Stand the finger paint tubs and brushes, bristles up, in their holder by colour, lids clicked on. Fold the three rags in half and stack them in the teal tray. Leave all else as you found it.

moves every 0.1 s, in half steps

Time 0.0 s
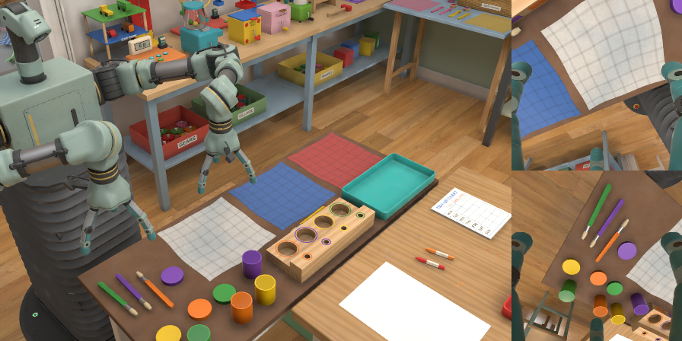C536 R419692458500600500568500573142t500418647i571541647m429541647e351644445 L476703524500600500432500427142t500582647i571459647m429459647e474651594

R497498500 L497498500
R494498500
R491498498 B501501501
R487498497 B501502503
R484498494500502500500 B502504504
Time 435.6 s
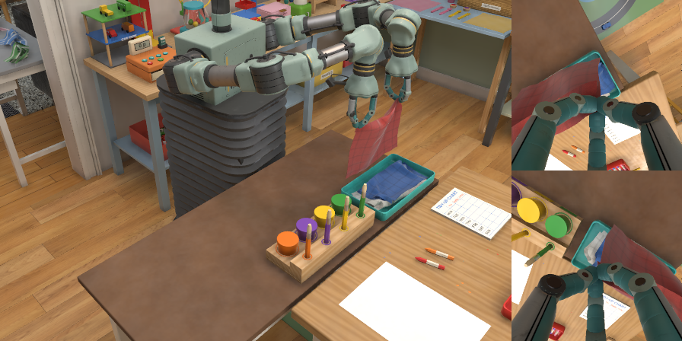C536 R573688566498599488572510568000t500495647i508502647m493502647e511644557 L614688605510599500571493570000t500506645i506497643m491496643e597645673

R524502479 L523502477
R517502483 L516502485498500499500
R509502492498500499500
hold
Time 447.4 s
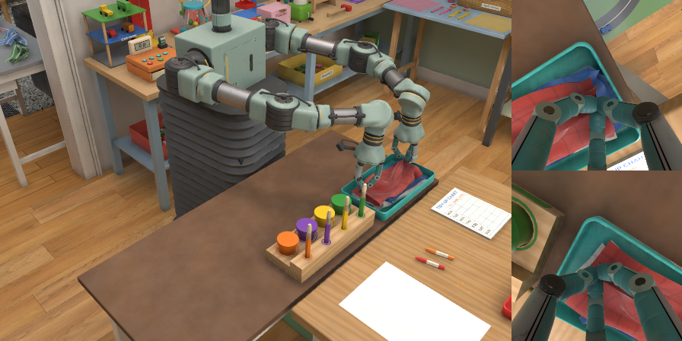C536 R581739558490599490571514569000t500495647i508502647m493502647e519676563 L624739595509599509571488569000t500506645i506497643m491496643e593675655

hold
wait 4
R503508500 L503506500
R503514500 L502508501501500498500
R503518500 L500512500
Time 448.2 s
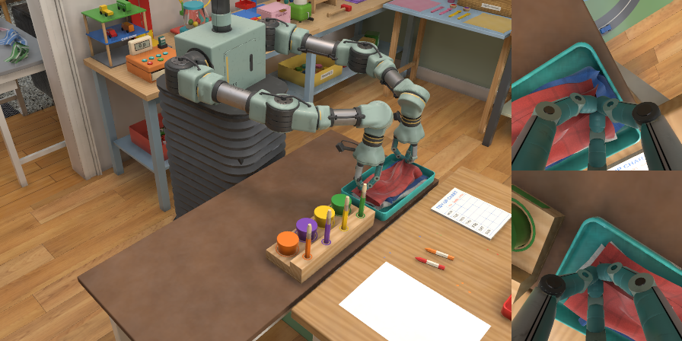C536 R581740558490599490571514569000t500495647i508502647m493502647e519677563 L624740595509599509571487569000t500506645i506497643m491496643e593675655

R503518500499500502500 L499512502503500497500
R503518500 L500512503
R502520501 L500510503
R503520500 L503510503501500498500
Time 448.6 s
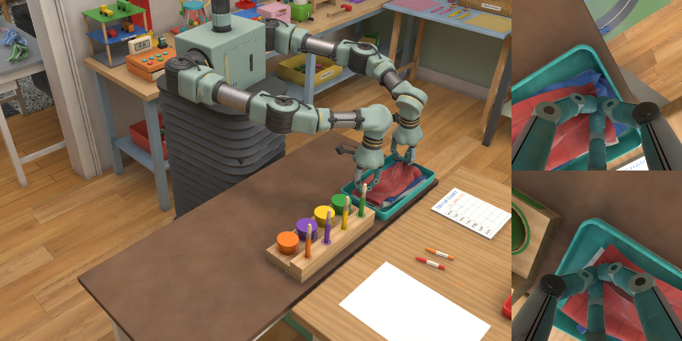C536 R581742558489599489571515569000t500495647i508502647m493502647e519678564 L624741595510599510571486569000t500506645i506497643m491496643e593676655

R503518500500500503500 L502510501
R503512500 L502508501501500498500
hold
hold
hold
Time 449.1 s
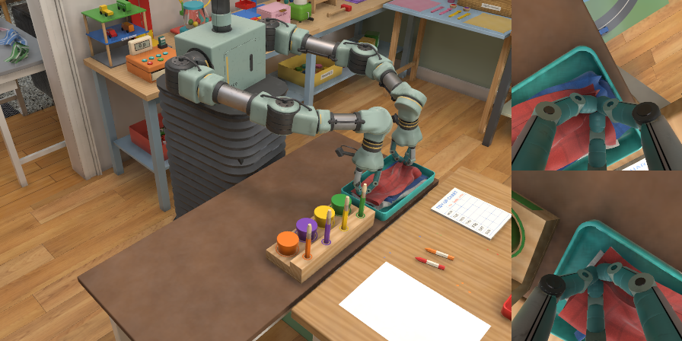C536 R580744559488599489571516569000t500495647i508502647m493502647e519679564 L624742596511599510571485569000t500506645i506497643m491496643e593676655

hold
R503502500t500519488i474487481m526487480 L500502500t500489493i486507491m513507492
R502502501t500506494i487495490m512495490 L499502502t500499497i496502497m505502497
R500502503t500491499i503504498m496504498 Lt500510501i507495502m495496502
R500500503t500485500i510507499m490508499 L499502504t500513502i511492503m492494503
R500500503t500485502i511508501m489509501 L499502504t500513503i512491504m491493504
